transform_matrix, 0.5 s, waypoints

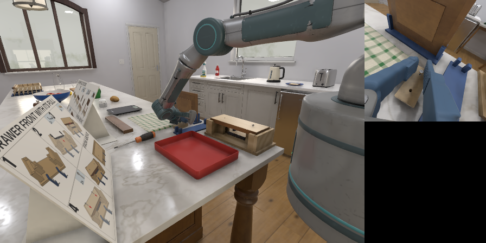R 780 -67 39, 37 -80 -47, -91 -41 0, 17. Base. Camera -5 560 374, 75 -58 -33, -62 -78 -2
matrix: 0.192 -0.911 0.365 0.780 -0.431 -0.413 -0.803 -0.067 0.882 -0.004 -0.472 0.039; gripper: 0.017
base: 0.000 0.000 0.000

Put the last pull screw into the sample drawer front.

matrix: 0.195 -0.909 0.369 0.781 -0.429 -0.417 -0.801 -0.067 0.882 -0.002 -0.472 0.039; gripper: 0.008
